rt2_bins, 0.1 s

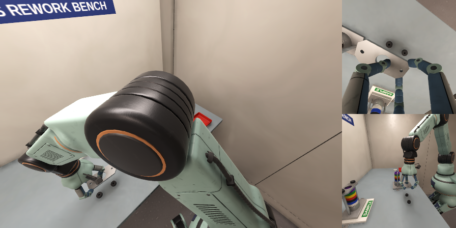R 325 395 971, 1 0 -100, -30 95 0, 40, tips 0 -28 147, 25 15 146, -24 14 146. Base. Camera 46 175 1515, 64 -31 -70, -43 -90 0

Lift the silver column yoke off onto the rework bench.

0 125 132 111 128 129 128 209 128 128 128 128 128 128 128 128 128 128 128 128
